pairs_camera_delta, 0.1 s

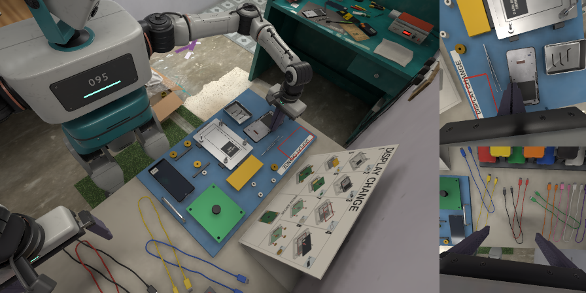R -296 224 468, -8 51 85, -76 52 -39, 128. L 210 -77 892, -8 52 85, -65 -67 35, 2. Base. Camera 1598, 8 -51 -85

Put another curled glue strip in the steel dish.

L: position x=+0 y=+0 z=+0 grip=-2 | base forward=+0 left=+0 turn_left=+0.0
